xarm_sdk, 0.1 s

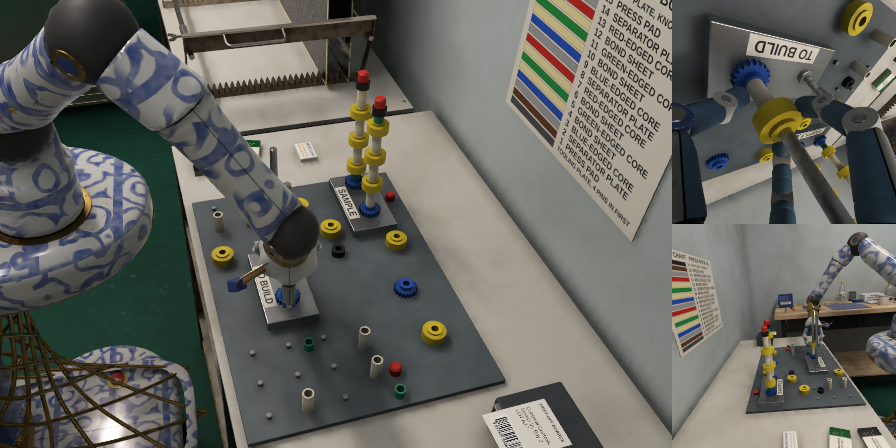R 438 -126 110, 7 55 -83, 10 82 56, 40, tips 0 -41 146, 18 8 146, -21 9 146. Base. Camera 313 -898 913, 19 72 -67, 97 -22 4
arm.set_servo_cartesian([438.4, -125.8, 109.7, 146.2, -0.1, 172.9])
arm.set_gripper_position(238)
arm.move_thumb(0.0, -41.1, 145.7)
arm.move_index(18.3, 8.5, 146.1)
arm.move_middle(-20.6, 8.8, 145.7)
base.move(0.0, 0.0, 0.0)

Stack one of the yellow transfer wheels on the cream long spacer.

arm.set_servo_cartesian([438.1, -128.0, 107.5, 146.3, 0.0, 172.9])
arm.set_gripper_position(221)
arm.move_thumb(0.0, -40.1, 145.7)
arm.move_index(18.3, 7.5, 146.1)
arm.move_middle(-19.6, 8.8, 145.7)
base.move(0.0, -0.1, 0.0)
